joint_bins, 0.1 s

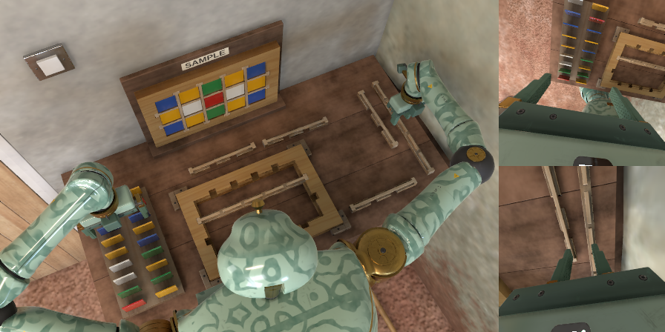R joints 103 77 -105 72 -113 94 -38, 459 -594 76, 0 1 -100, 7 -100 -1, 36. L joints 137 56 -97 120 164 -125 110, 379 237 313, 0 0 -100, 0 -100 0, 110. Torso joints 280. Base. Camera -75 90 1384, 39 -15 -91, -39 -92 -2

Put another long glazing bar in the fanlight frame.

125 127 128 125 130 125 127 84 128 128 128 128 128 128 128 255 128 128 128 128
